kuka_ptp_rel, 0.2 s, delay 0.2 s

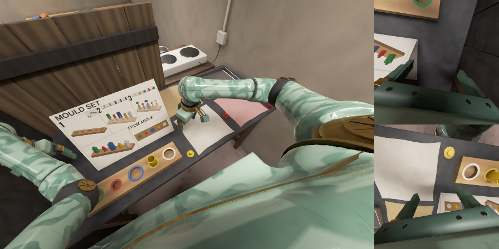R joints 61 46 -72 115 97 -107 72, 416 -191 147, 7 5 -100, -44 90 2, 89. L joints 44 -10 35 86 90 147 84, 496 355 131, 0 0 -100, 0 100 0, 110. Torso joints 381. Base. Head -28 55. Camera 115 -33 626, 50 -26 -82, -46 -89 0

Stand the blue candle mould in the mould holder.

R: PTP_REL {A1 -0.31, A2 -0.18, A3 3.19, A4 -6.95, A5 0.76, A6 3.26, A7 -15.90}
R: GRIP(97.2)
L: PTP_REL {A1 -0.01, A2 -0.03, A3 0.00, A4 0.06, A5 -0.06, A6 0.04, A7 -0.05}
